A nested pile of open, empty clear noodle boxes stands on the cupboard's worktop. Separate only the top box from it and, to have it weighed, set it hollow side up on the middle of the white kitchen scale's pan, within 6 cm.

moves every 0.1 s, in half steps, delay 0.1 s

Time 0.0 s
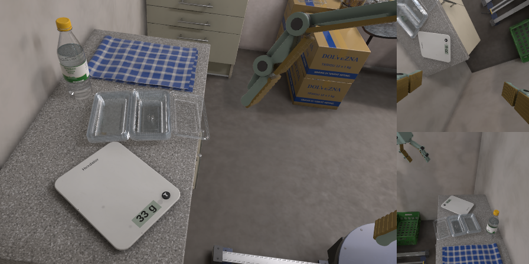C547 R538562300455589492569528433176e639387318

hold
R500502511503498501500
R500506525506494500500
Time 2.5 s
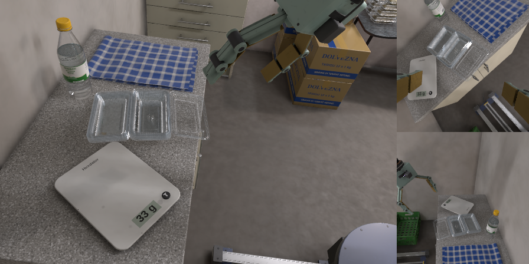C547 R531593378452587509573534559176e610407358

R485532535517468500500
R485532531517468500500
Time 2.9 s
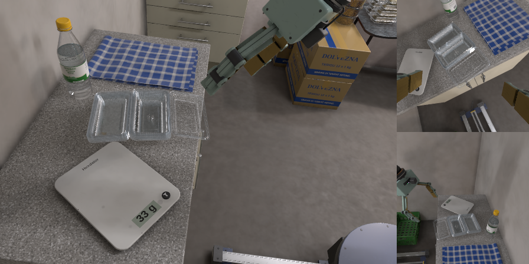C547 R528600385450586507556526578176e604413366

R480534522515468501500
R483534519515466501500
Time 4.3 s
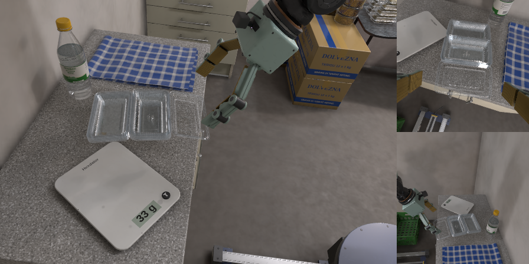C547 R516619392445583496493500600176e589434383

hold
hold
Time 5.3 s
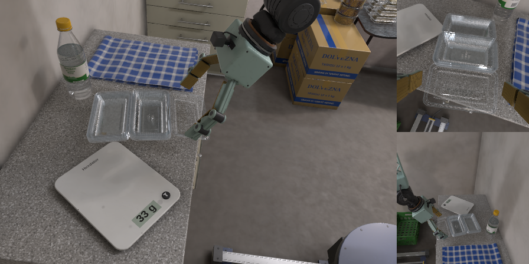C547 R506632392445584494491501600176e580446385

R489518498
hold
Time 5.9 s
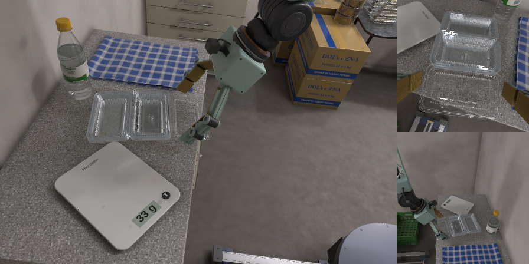C547 R504635392445583495491500600176e578450385

R500500500500500500500
hold
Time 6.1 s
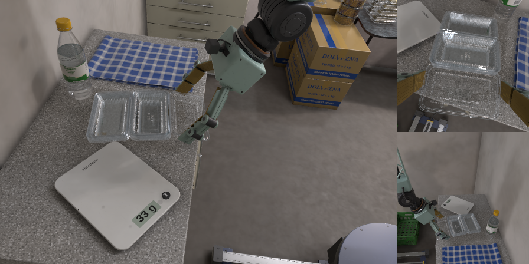C547 R504635392445584495491500600165e578450385

hold
hold
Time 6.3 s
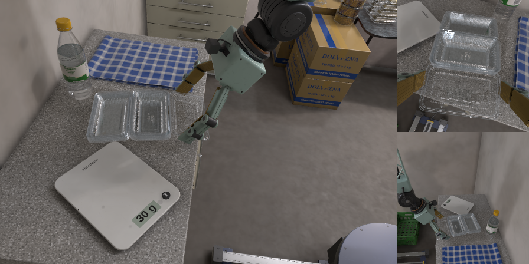C547 R504635392445583495491500600164e578450385

R500486500
R500470500
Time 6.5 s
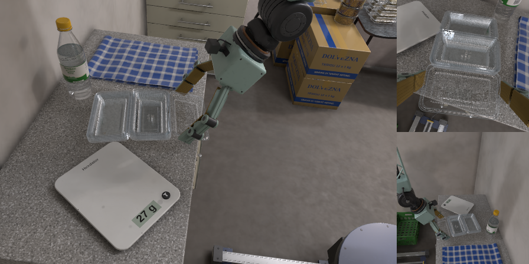C547 R504635392445583495491500600164e578450385

R500452500
R500446500
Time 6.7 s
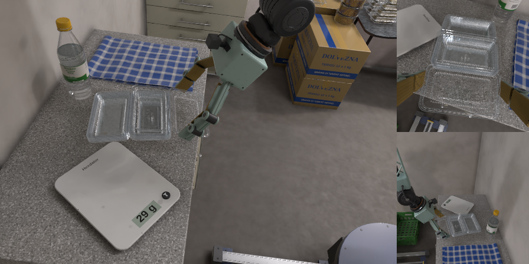C547 R504631392445583495491500600164e579448384

R502450499
R500460500
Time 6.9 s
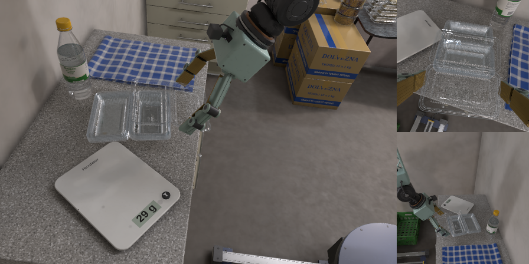C547 R504625392445583495491500600164e582443383

R500480500
hold
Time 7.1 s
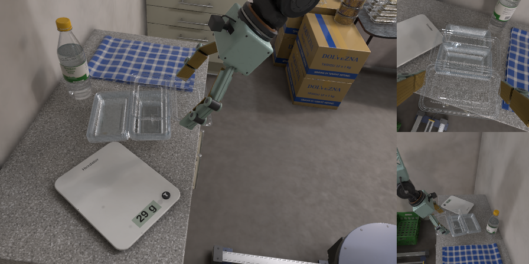C547 R504622392445583495491500600164e584439382

hold
hold
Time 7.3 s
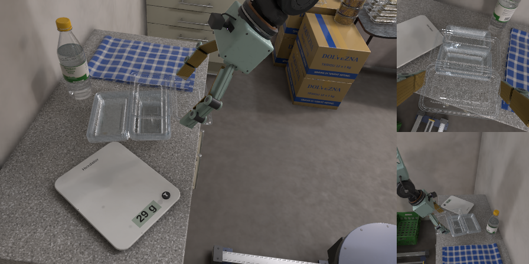C547 R504622392445584495491500600164e585439382

R492500484
R484500465499502498500
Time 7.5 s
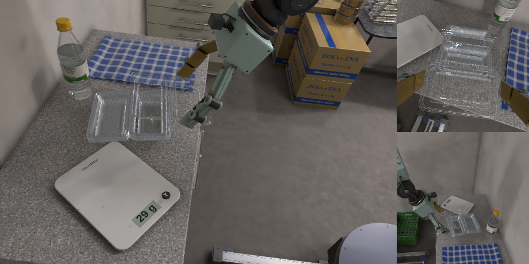C547 R504622392445583495491500600164e585439382

R472500438501506496500
R464498421502508495500
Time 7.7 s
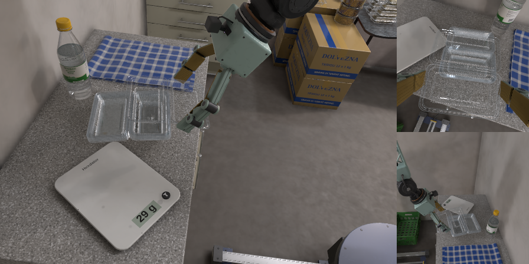C547 R502622388446584495492501600164e584439379

R458498404502508493500
R454498399500508494500
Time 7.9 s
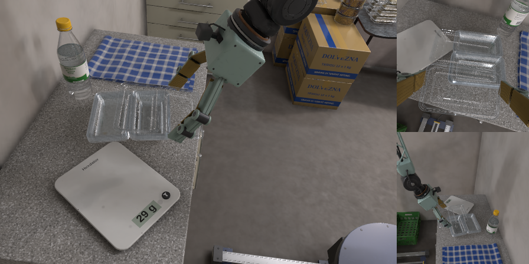C547 R498621379447585497495500600164e581438372

R454498397500508494500
R454500397500508494500
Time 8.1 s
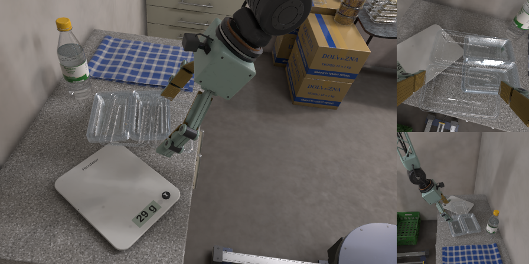C547 R494621368449586499498500600164e578438362

R454500397501508496500
R456504399501508496500
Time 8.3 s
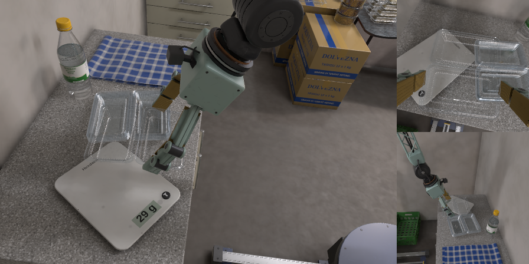C547 R489621358452588500501500600164e576438352

R460514410501506496500
R466524425501506496500
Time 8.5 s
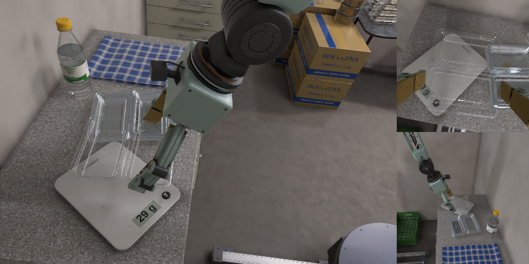C547 R485622347454589502504500600164e574439343

R477534453
R490538478
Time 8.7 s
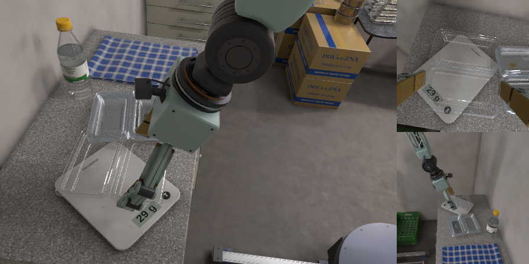C547 R481625340455589503506499600164e572442336

R499530498
hold
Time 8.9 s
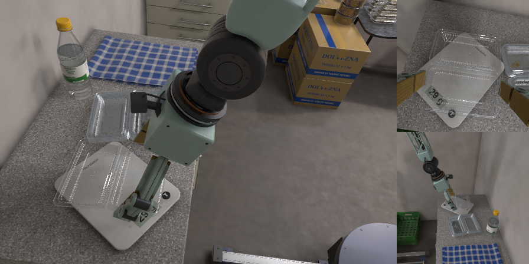C547 R481629339455589504507499600164e569446334

R502500499498500501500
hold
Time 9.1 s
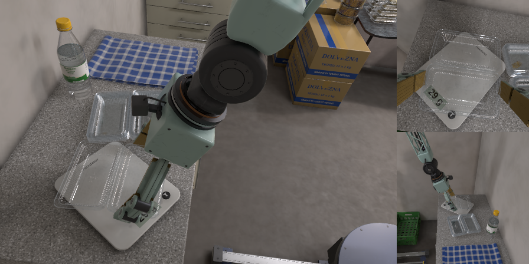C547 R481630338455589503506499600164e568447334

hold
R500508500
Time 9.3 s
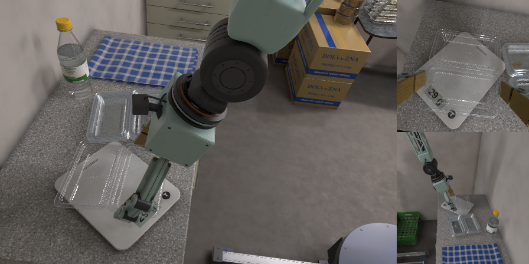C547 R481630339455589503507500600164e568447334

R500516500
R500520500
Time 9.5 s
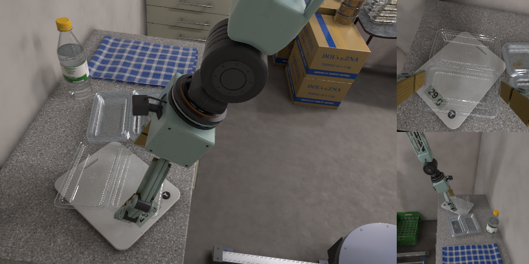C547 R481631339455589503507500600164e568447334

R500518500
hold
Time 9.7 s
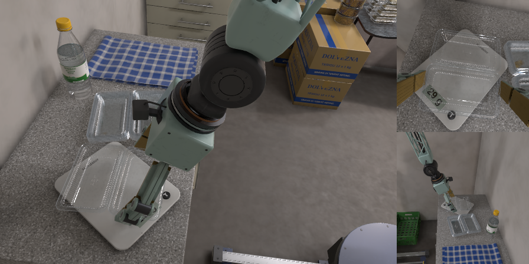C547 R481633339455589503507500600164e567449334

hold
hold
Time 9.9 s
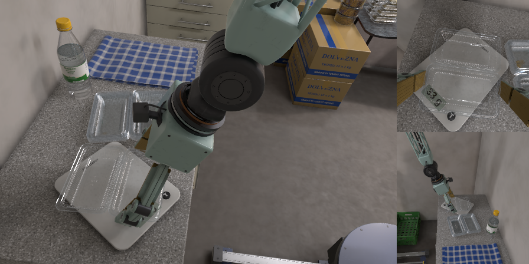C547 R481634339455589503507500600164e566450334

R500500500
R500502500500500500511
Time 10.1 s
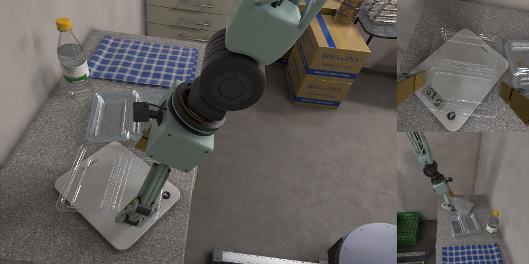C547 R481634339455589503507500600164e566450334

R500500500
hold
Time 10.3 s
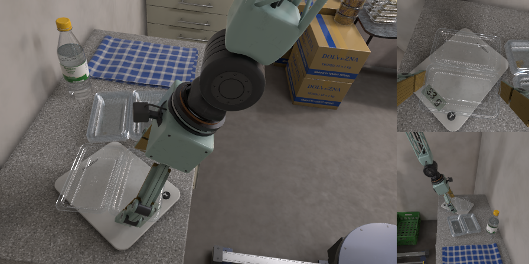C547 R481634339455589503507500600165e566450334

hold
hold
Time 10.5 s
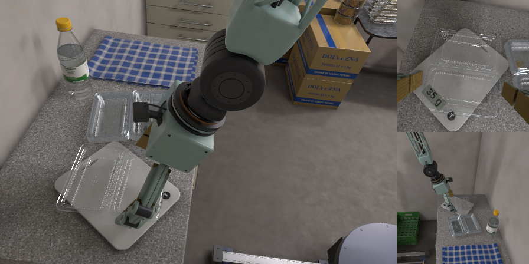C547 R481634339455589503507500600176e566450334

hold
R506486500
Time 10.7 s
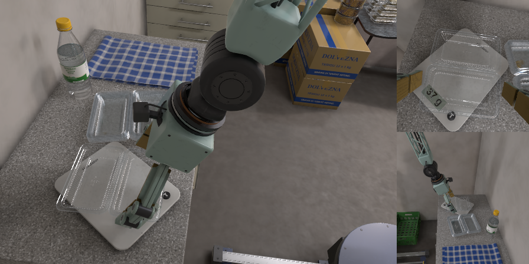C547 R481634339455589503507500600176e566450334

R516468499
R529442498
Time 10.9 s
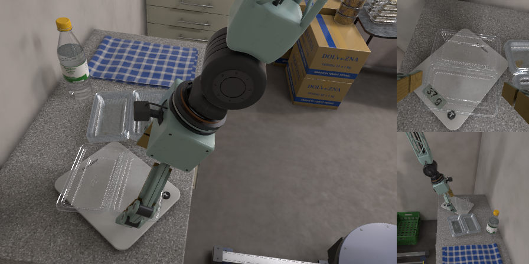C547 R482632339455589503507500600176e567449334

R540428499501500502500
R546418497501500504500
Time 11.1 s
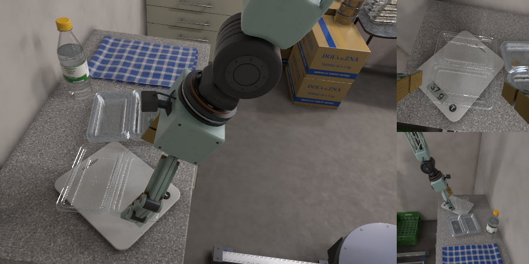C547 R485625338454589503507500600176e570444334

R549420496500500506500
R539438497
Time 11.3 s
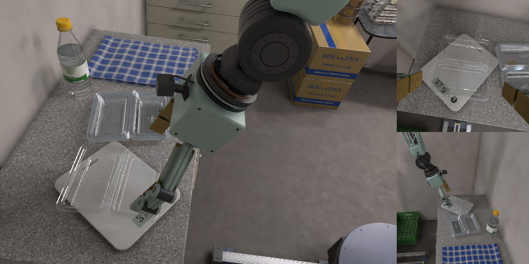C547 R490617338452588503506500600176e576436334

R527460499501500502500
R513482500
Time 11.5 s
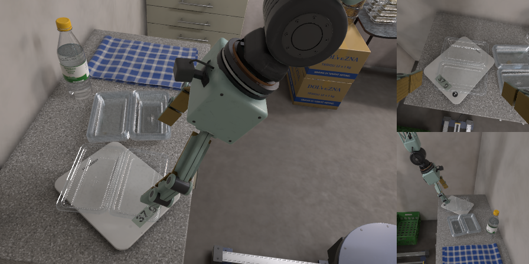C547 R494611338450587503507500600176e581429334

R504494501500500500500
hold
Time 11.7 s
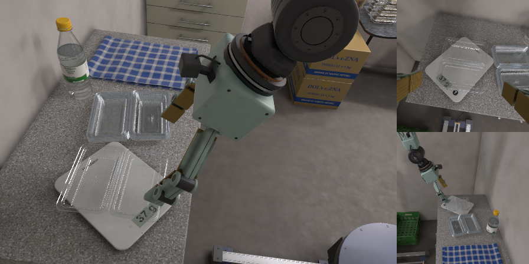C547 R495609338450587504506500600176e583427333

hold
hold
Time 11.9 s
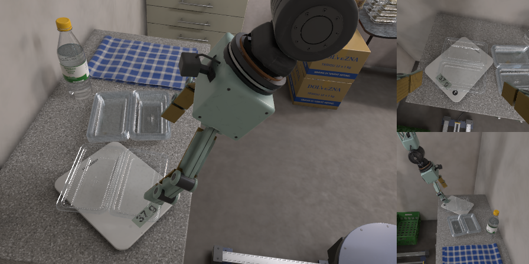C547 R495609338450587503507500600176e583427334

hold
hold
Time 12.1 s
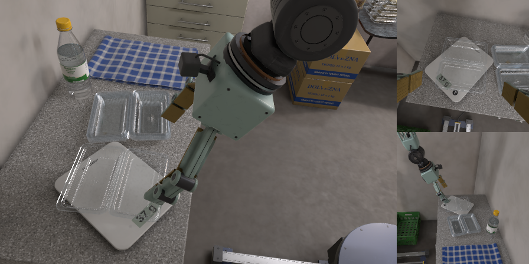C547 R495609338450587503507500600176e583427334

hold
hold
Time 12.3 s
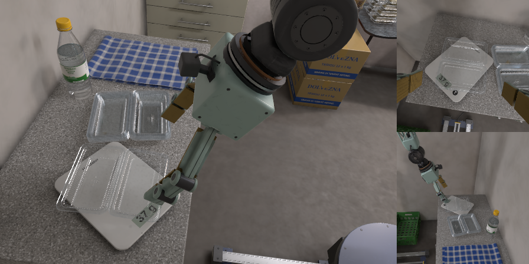C547 R495609338450587503507500600176e583427334

hold
hold
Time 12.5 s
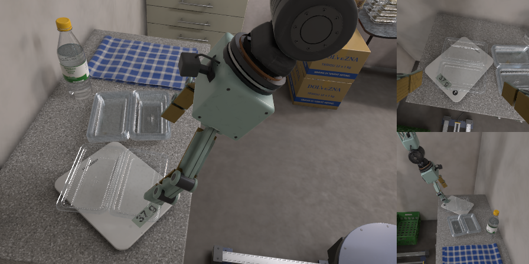C547 R495609338450587503507500600176e583427334

hold
hold
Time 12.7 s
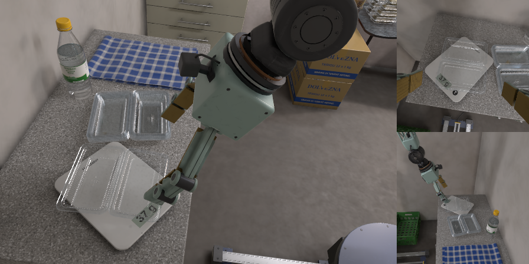C547 R495609338450587503507500600176e583427334

hold
hold
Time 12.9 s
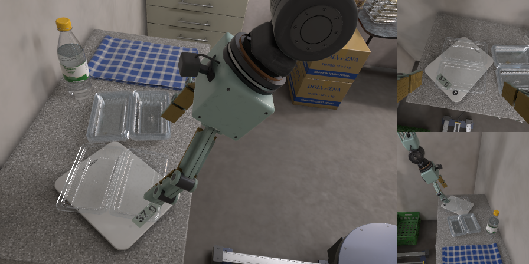C547 R495609338450587503507500600176e583427334

hold
hold
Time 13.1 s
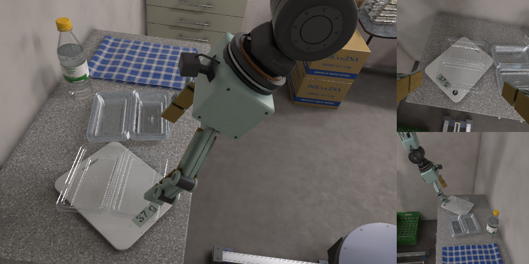C547 R495609338450587503507500600176e583427334

done
